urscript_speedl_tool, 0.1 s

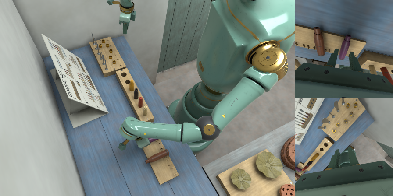R -65 797 912, -6 100 0, 14 1 99, 26. L 53 986 379, 33 93 15, -44 1 90, 34. Base. Camera 1814, 5 85 52, 100 -6 0

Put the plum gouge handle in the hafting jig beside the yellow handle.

speedl(in_tool([0.000, 0.000, 0.000, 0.00, 0.00, 0.00]), a=5) # right
rq_move(194) # right
speedl(in_tool([-0.004, 0.010, 0.092, 0.00, 0.00, 0.00]), a=5) # left
rq_move(175) # left
set_base([0.000, 0.000, 0.00])
